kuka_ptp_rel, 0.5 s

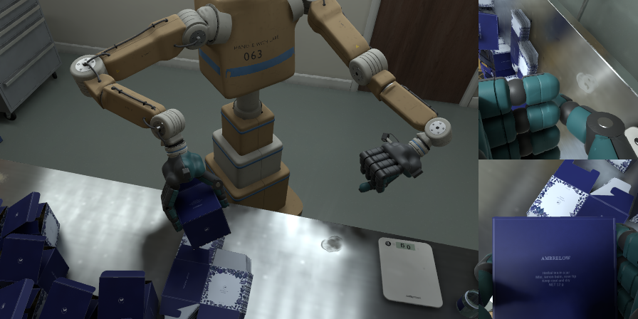R joints -7 82 118 63 -59 133, 490 -483 213, 54 -1 -84, -18 -98 -11, 120, tips 0 -79 180, 43 67 183, 14 67 183, -14 67 183, -43 67 183. L joints 65 13 24 69 -94 -99, 667 27 186, -14 -79 -59, 13 57 -81, 0, tips 0 0 181, 43 -9 145, 14 -9 145, -14 -9 145, -43 -9 145. Torso joints 530. Camera 1139 -732 1125, -60 36 -72, 52 85 0

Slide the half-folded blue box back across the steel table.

R: PTP_REL {A1 0.16, A2 -2.43, A3 -6.97, A4 -7.07, A5 -13.07, A6 19.27}
R: GRIP(105.0)
L: PTP_REL {A1 9.80, A2 1.42, A3 -20.08, A4 0.49, A5 2.47, A6 -10.06}
